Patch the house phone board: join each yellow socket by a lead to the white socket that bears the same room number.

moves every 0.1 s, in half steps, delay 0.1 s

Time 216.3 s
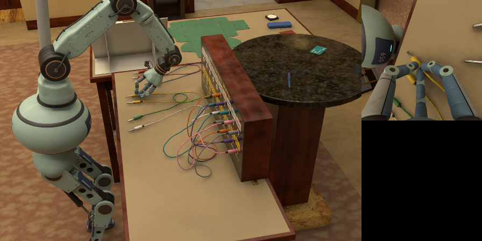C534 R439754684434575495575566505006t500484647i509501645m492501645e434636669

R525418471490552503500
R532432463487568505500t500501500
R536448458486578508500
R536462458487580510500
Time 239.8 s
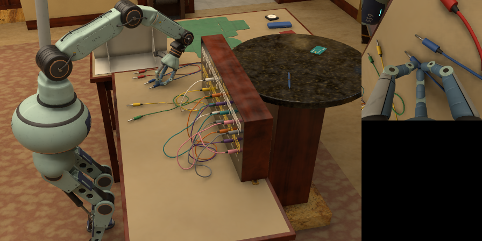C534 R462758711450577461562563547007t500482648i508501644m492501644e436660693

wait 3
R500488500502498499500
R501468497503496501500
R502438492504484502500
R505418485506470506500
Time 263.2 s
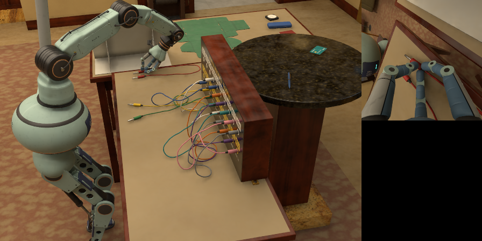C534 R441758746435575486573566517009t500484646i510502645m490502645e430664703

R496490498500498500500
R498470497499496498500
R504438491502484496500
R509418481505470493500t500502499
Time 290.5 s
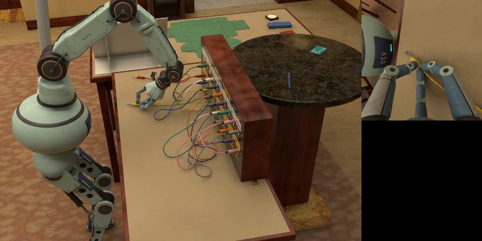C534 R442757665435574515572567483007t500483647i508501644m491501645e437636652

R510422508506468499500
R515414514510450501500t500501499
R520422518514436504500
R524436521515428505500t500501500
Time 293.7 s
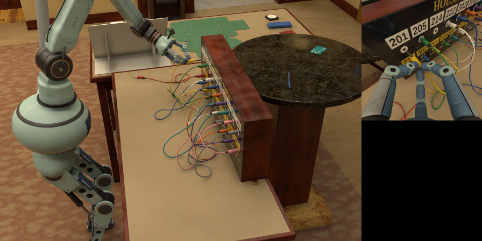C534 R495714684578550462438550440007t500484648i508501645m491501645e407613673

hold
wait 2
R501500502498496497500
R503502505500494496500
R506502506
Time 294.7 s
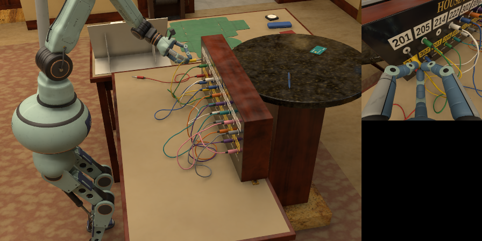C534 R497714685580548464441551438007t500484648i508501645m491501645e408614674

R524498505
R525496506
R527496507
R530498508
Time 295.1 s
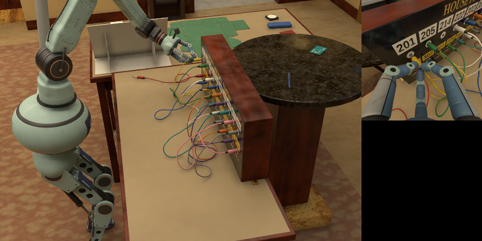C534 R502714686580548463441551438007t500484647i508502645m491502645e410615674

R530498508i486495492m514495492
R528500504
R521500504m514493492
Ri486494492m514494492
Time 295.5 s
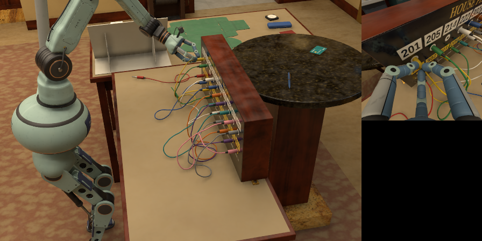C534 R506713687580548463440551438007t500484647i508505645m491505645e412617675

hold
hold
R502502499t500500499i506502501m494502501
R492502498i507503501m493502501
R492502498i508503502m492503502
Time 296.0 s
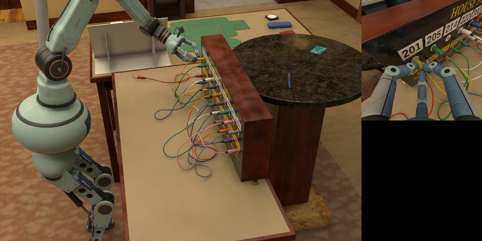C534 R506713687580548463441551438009t500485647i509506645m491506646e412617675

R490500499i504502501m496502501
R482492506501502502500i500500501m500501500
R469486514504506502500i498500500m502500500
R451478524509518507500
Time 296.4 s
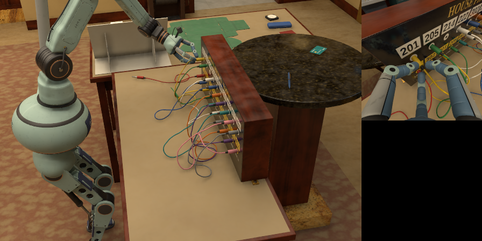C534 R503713687580548463440551438018t500485646i515508647m484509647e410616675

R435476531514534513500m501499500
R430482534522552517500
R436494533530566520500
R442502532534572519500
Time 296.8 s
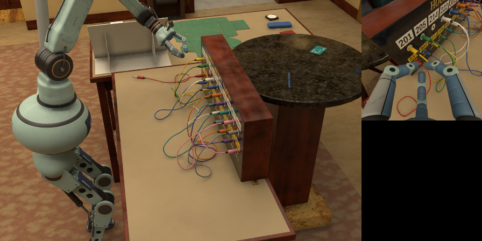C534 R490709693566558452424552460016t500485646i514509647m486508647e405613677

R447508529535576517500
R454512525535576512500
R461514520535576505500
R464518518534580499500
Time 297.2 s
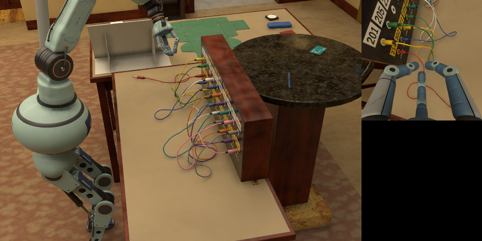C534 R478710699529577443413546518016t500485646i514509647m486508647e407617681

R466520517530582496500
R469524518525582492500
R472526519521582488500
R474526520514582485500
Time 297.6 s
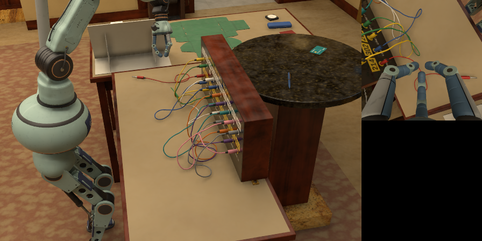C534 R469715703501588453442539572016t500485646i514509647m486508647e411619681

R476526519507584484500
R479526519501582486500
R481528518497582488500
R482530517492584491500
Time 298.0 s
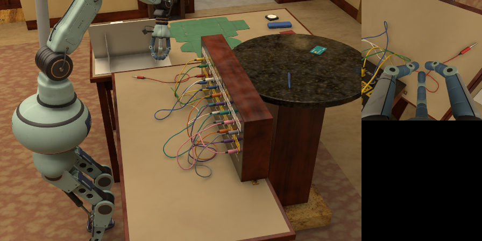C534 R464721708486592463500538593016t500485646i514509647m486508647e414621681

R484532516490584494500
R488530516488582500500
R488532516488582503500
R487536517488582507500
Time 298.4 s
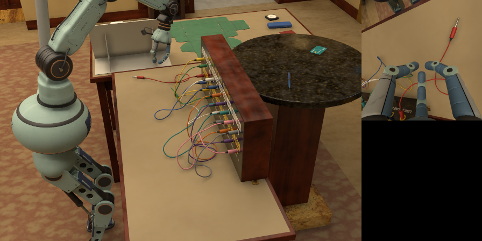C534 R460727712469590470555543572016t500485646i514509647m486508647e420628683

R487538517487582510500
R488542516489582513500
R487546514493582516500
R485550514498576517500
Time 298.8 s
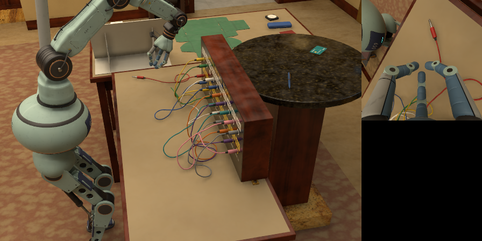C534 R456735716449585486582553523016t500485646i514509647m486508647e427635683

R482552513500566516500
R483550510502548511500
R485544506501530506500
R490530503502514503500
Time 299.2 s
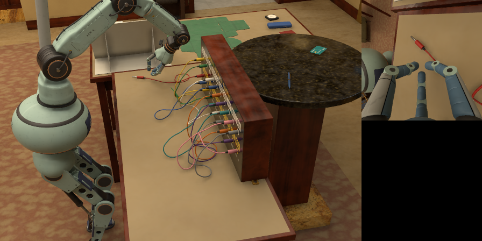C534 R452746720439578513577562483016t500485646i514509647m486508647e433640679

R494516501
hold
hold
hold
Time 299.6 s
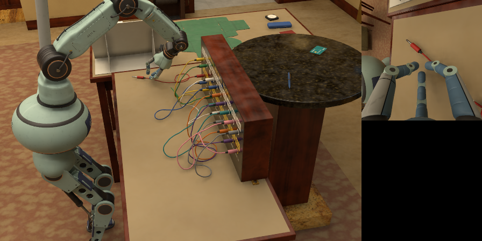C534 R451750720439577517574563479016t500485646i514508647m486508647e434641679

R500500500
hold
R500500500500502500500
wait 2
R487500510501500502500
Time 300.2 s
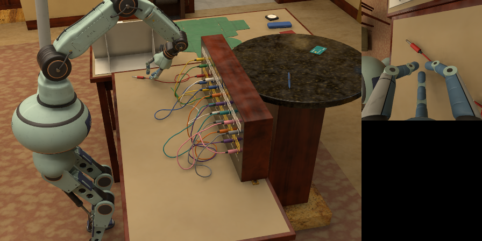C534 R451750720439577518574563478016t500485646i514509647m486508647e434641679

R473502518501500506500
R462508527502502508500
R459516529502504508500
R467528524502504508500
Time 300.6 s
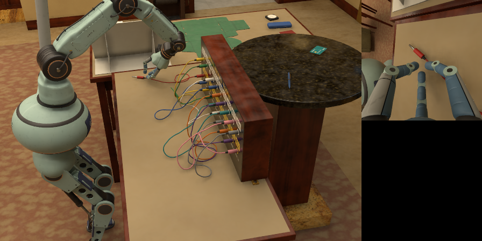C534 R446751724437575519572566478016t500485646i514508647m486508647e433641681

R480536514
R492528507
R497516502
R498510501i501502501
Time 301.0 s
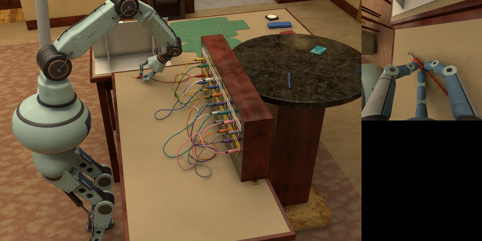C534 R441757727434573521569569478014t500485646i513506646m486506646e434645684

R498508501m500504501
Ri502505502m499506502
Ri502506502
Ri488496496m511498497
Ri480492489m521493489
Ri482493490m520494490
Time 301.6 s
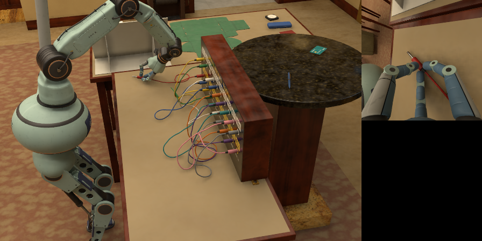C534 R441757727435573521569569478011t500484646i511504645m488503645e434646684

Rt500502499i486496492m516497492
Rt500504499i486497493m514498493
R500502500500500500500
hold
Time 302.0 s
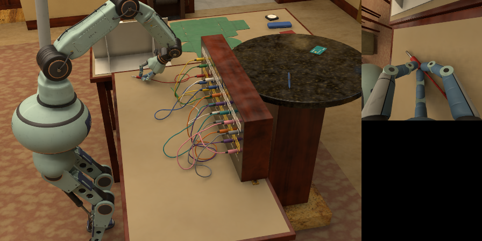C534 R441758727434573521569569478007t500483647i509501644m491501644e434646684

hold
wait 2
R500486500
R500466496498504501500
R507436484497514502500
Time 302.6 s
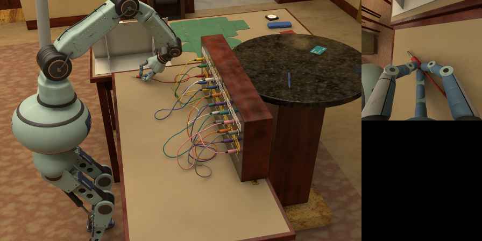C534 R441756727434572521569569478007t500484647i509501644m491501644e434645684

R514416469495524503500t500502499
R521410448491542505500
R526422434487554510500
R531434426486562513500
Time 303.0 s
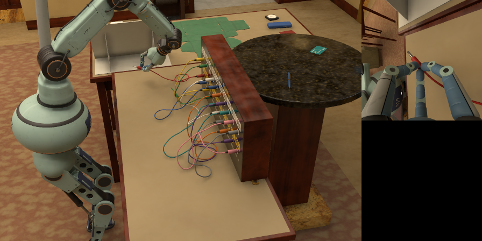C534 R444739719439572533559569458007t500484647i509501644m491501644e429632674

R533444423487566514500
R534454420488570516500
R531460419490570518500
R533464418492570518500
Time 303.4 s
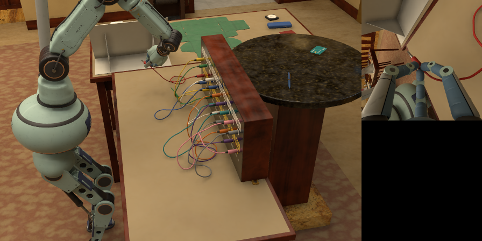C534 R452727703453570554522569431006t500484647i509501644m491501644e423621659

R535466417495572519500
R533470418498572520500
R533470418502572520500
R531470419504570519500
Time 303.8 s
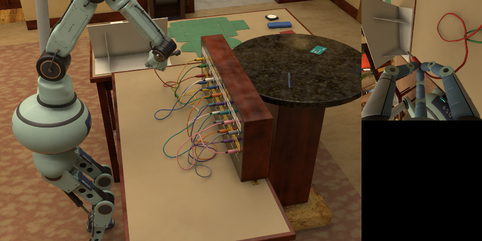C534 R460720686478566572473566430006t500484647i509501644m491501644e417614646

R532472421506570518500
R535472422508570518500
R536474423510570517500
R542476425512572516500
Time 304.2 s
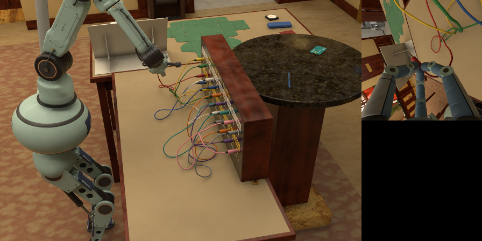C534 R468713669509561579434563459006t500484647i509501644m491501644e409609638

R545478430514572513500
R553484436515572510500
R566490443517570509500
R578506463515560505500
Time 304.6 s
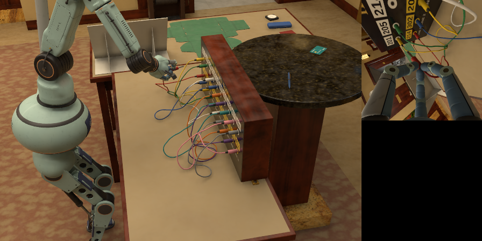C534 R480709654545555570418557507006t500484647i508501644m491501644e403606634

R586518485511548503500
R572524504507530500500
R552522514504514500500
R531516514
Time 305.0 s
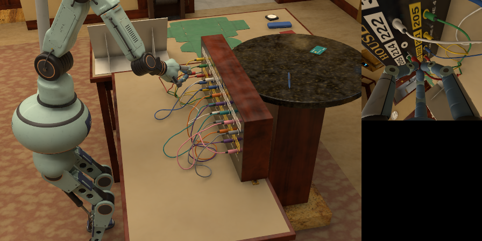C534 R496712650563551558423553536006t500484647i508501644m491501644e408609634

R517508509
R507504505
hold
hold
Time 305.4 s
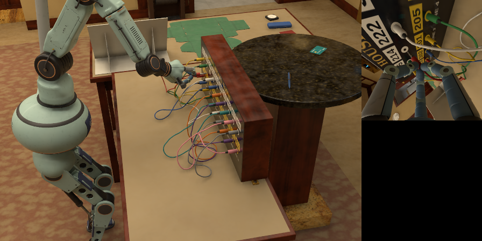C534 R500714652563551558424553537006t500484647i508501644m491501644e412611634

R498500501
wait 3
R502498503497502499500
R506496506
R507496505
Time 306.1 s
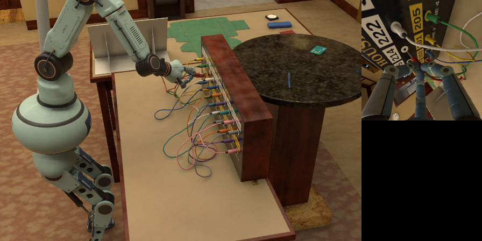C534 R500714652564551557424554537006t500484647i508501644m491501644e412611635

R513498502
R515500503
R515502503
R513500502
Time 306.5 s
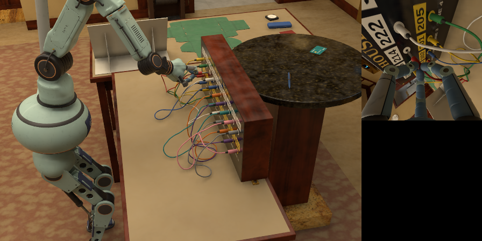C534 R502714653564552557424554537006t500484647i508501644m491501644e413612635

R510500501
hold
R503500501
hold
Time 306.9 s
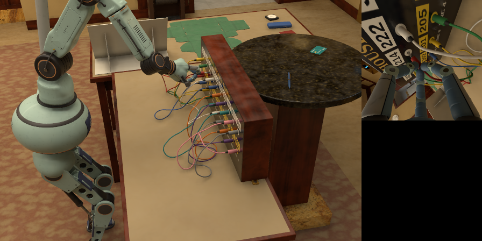C534 R505714653564552557424554537006t500484647i508501644m491501644e414612635

hold
hold
R509498499
R519498501
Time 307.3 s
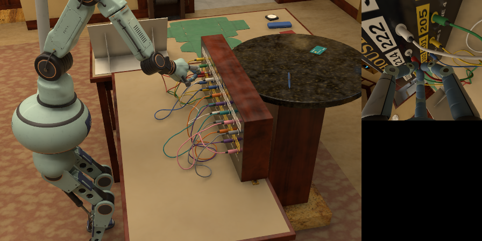C534 R505714653564552557424554537006t500484647i508501644m491501644e414612635

R524498502
R527496503
R530498503
R532498502i486495492
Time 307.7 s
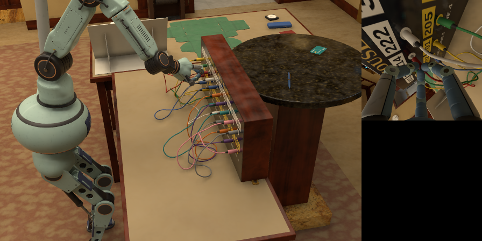C534 R509713653564552557424554536006t500485646i508504645m491504645e416614635

R530500503
R524502505
hold
hold
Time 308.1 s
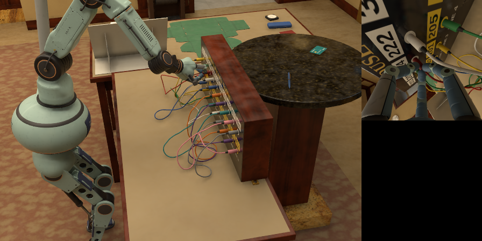C534 R512713654564552557424554536007t500486646i508505645m491505645e417615635

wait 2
R503500501t500488501i516509502m484509502
R495500499t500476501i530517501m470517501
R493502500t500467500i545525497m455525498
R492500498t500466500i536520499m464520499
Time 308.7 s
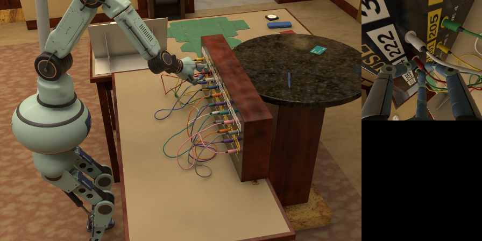C534 R512713654564552557424554536032t500474647i520512646m480512646e417614635

R485492490500498500500i519511500m481511500
R479484480500494500500t500482499i505503501m495503501
R466476469496478500500t500486499
R453474463492460502500t500494499
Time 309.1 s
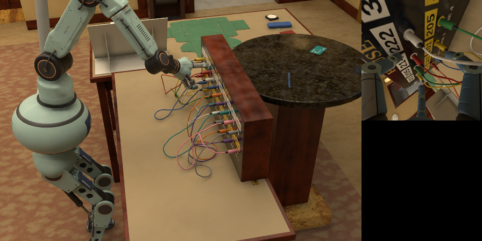C534 R508712652563552558424554535104t500442647i553530646m447531646e415613634

R446480462488440503500t500501500
R450490469485428502500t500504500
R458498476484424500500
R464502482485420497500
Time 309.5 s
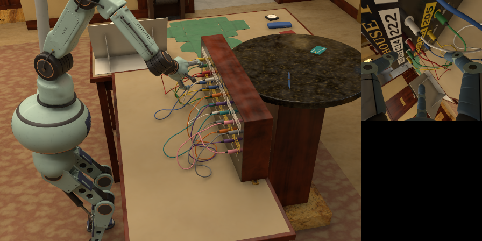C534 R497707645537557573417555498105t500439646i552530646m448530647e415614628

R467504487484418496500
R469506490484418493500
R471508494485418490500
R473510497487420489500
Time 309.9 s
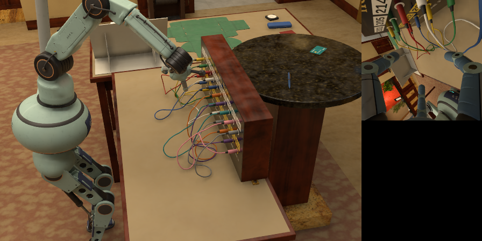C534 R488708642494566575436555446104t500440646i552530646m448530647e423622625

R474510499488422488500
R472510500492422486500
R472512500494422485500
R472512500495420484500
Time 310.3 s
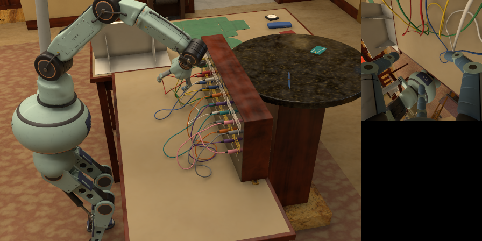C534 R481711641461574555484553417104t500440646i552530646m448530647e430627629

R472512500497420483500
R470510501498422485500
R470510501500422484500
R470510501504420484500
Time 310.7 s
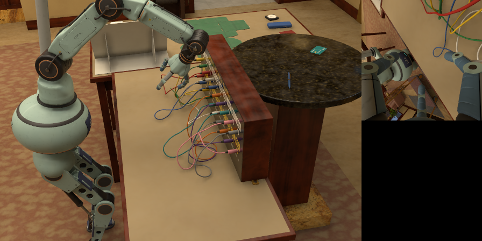C534 R474714640447581525539550423104t500440646i552530646m448530647e430626637

R470512501507422484500
R468512500510422485500
R468510500511420487500
R469508499512420488500
